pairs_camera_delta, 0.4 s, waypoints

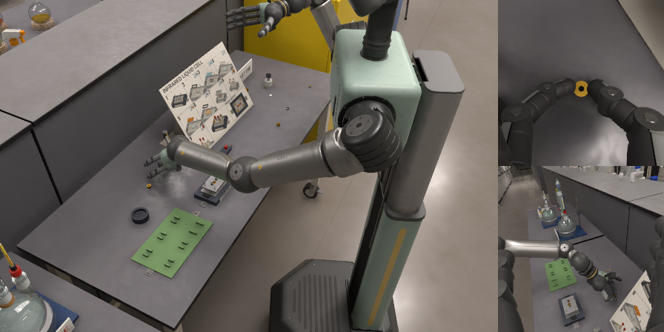R -11 -447 1455, -72 51 -46, -69 -45 57, 126, tips 0 -75 145, 23 74 147, 0 74 147, -23 74 147. L -290 -8 1674, -28 23 93, 90 -27 34, 10, tips 0 15 145, 23 -84 142, 0 -13 147, -23 -85 141. Base. Camera 1146, 0 -74 -67

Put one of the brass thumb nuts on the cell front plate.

R: position x=+0 y=+0 z=+0 rotation rx=+0.1 ry=+0.0 rz=+0.0 | L: position x=+0 y=-7 z=-7 rotation rx=+0.1 ry=+0.1 rz=-0.1 grip=-10 thumb thumb_x=+0 thumb_y=-4 thumb_z=-2 index index_x=+0 index_y=-3 index_z=-2 middle middle_x=+0 middle_y=+5 middle_z=-2 ring ring_x=+0 ring_y=-3 ring_z=-2 | base forward=+0 left=+0 turn_left=+0.0
